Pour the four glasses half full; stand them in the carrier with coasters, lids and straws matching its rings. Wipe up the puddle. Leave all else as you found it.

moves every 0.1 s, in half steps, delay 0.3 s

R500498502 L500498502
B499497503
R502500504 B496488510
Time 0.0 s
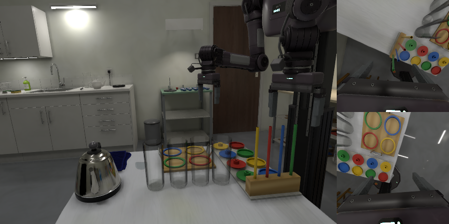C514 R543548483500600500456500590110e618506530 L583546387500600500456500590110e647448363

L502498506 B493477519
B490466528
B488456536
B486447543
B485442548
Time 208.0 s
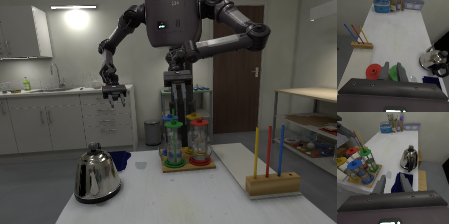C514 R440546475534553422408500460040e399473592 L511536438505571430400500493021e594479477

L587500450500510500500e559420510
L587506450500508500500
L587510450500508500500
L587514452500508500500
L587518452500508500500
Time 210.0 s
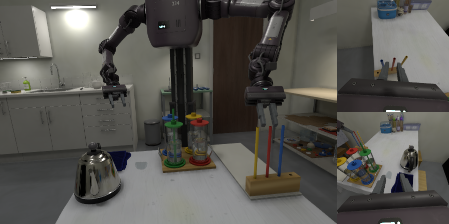C514 R441546474534553422408500460040e399473593 L572551393489571430401500516021e620452484

hold
hold
L500496504
hold
hold
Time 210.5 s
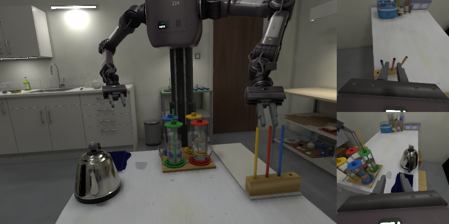C514 R440546474534553422408500460040e399473592 L572551393489571430401500516021e620452484

L498498502
hold
L498500500
L493512486
L490526473
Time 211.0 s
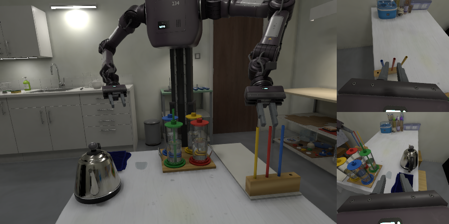C514 R440546474534553422408500460040e399473593 L572551393489571430401500516021e620452484

L490532469
L494528470500500500486
L497516482
L500504496
hold
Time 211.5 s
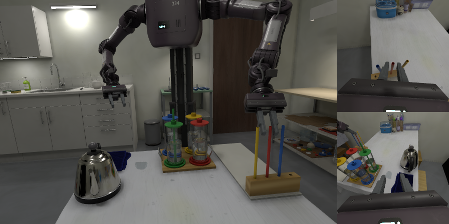C514 R440546474534553422408500460040e399473592 L569557387489571430401500516021e616456481

L500498502
hold
hold
L500498502500500500497
L500498502500500500506
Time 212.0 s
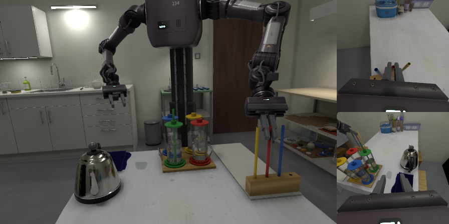C514 R441546474534553422408500460040e399473593 L569558385489571430401500516007e614458479

hold
hold
L500456502
L500412502
L500394502e533448520
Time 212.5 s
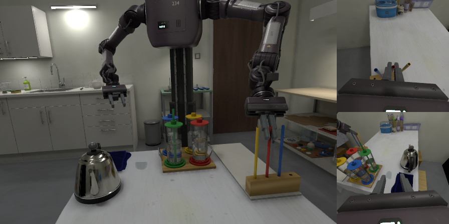C514 R440546474534553422408500460040e399473593 L569558385489571430401500516007e614458479

L498396504e527452518
L495396508500504500500
L487400515500508500500
L476408528500514500500
L465414543500520500500
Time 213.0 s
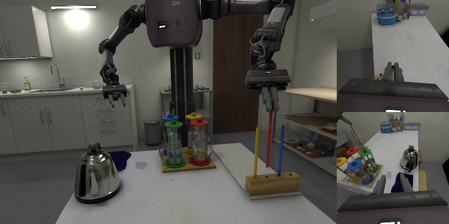C514 R441546474534553422408500460040e399473593 L569535385488571430401500516007e621448483

L454424555500528500500
L446432562500532500500
L441444568500532500500
L437454575500534500500
L433466579500534500500
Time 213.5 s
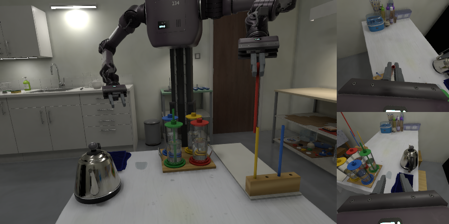C514 R441546474534553422408500460040e399473592 L562513394478571433405500531007e628439493

L433476581500532500500
L433484581500530500500
L434492583500530502500
L434498585500530502500
L436502583500528500500
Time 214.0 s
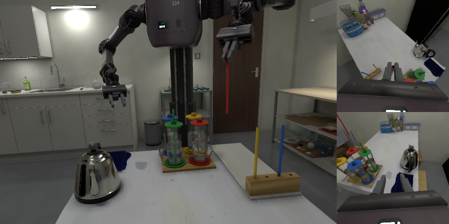C514 R440546474534553422408500460040e399473592 L543502417457571444421501561007e631435500

L443512572500524500500
L456520555500518500500
L476514532500510500500
hold
L500498502500502502500
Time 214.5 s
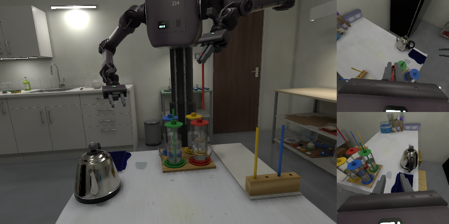C514 R440546474534553422408500460040e399473592 L526503438444571457439500579007e632435501

L500498502
L500500502500500500500
hold
L500498502
hold
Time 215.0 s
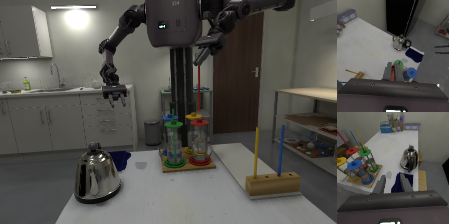C514 R440546474534553422408500460040e399473592 L524504440442570459442500581007e631436500

L502502502
L502518500
L500534498
L500534498
L502524500
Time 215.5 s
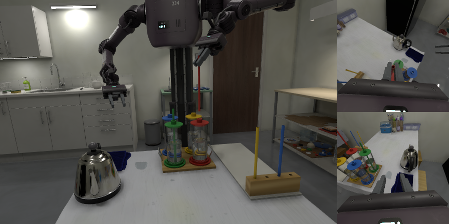C514 R440546474534553422408500460040e399473592 L524505440443571458441500581007e631436500

L502522504
L500520504
L500512504
hold
hold
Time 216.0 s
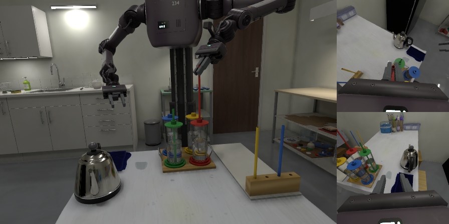C514 R440546474534553422408500460040e399473592 L524513440443571459441500581007e630438498

hold
L500524502
L500554502
L500578502e484526473
L500592500e480530465
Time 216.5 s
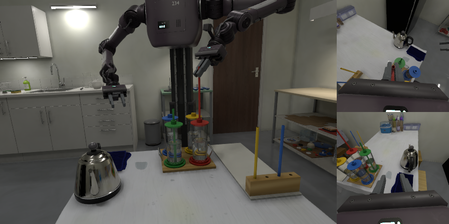C514 R440546474534553422408500460040e399473592 L524515440443571458441500581007e630439497

L500598502500500500500
L502598504
L502582504
L502562504
L500540504
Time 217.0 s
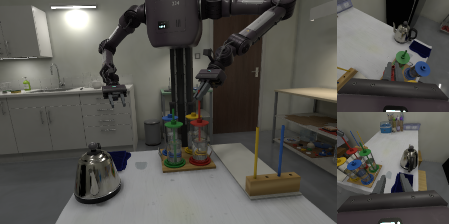C514 R440546474534553422408500460040e399473592 L524536439443571459442500581007e625447490

L500522504
L500508502
hold
hold
hold
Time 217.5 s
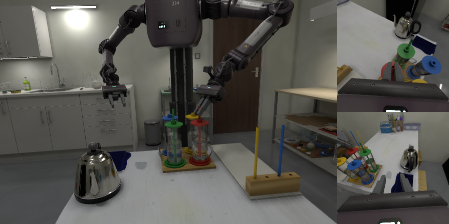C514 R440546474534553422408500460040e399473592 L524552440443571459441500581007e621455486

hold
hold
L502500500
hold
hold
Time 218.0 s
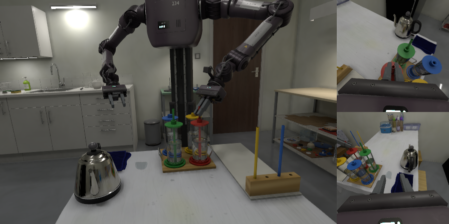C514 R440546474534553422408500460040e399473592 L524552440443571459441500581007e621455486

hold
L500498502500500500514
hold
hold
hold
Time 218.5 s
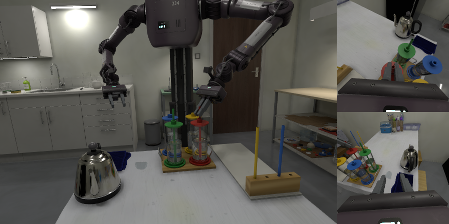C514 R440546474534553422408500460040e399473592 L524553440443571459441500581007e621455486

hold
hold
hold
hold
L511478509
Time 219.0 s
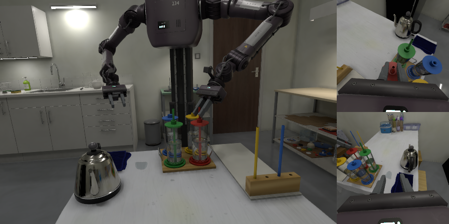C514 R440546474534553422408500460040e399473592 L524552439443571459441500581021e621455486

L525440520
L541422515
L558432496
L568454471
L575476449
